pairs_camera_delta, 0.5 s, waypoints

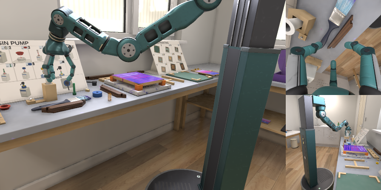R -356 -73 797, -5 98 20, 73 18 -66, 70, tips 0 -43 153, 38 22 153, -38 22 153. Base. Camera 1086, 5 -95 -31

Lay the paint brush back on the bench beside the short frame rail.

done
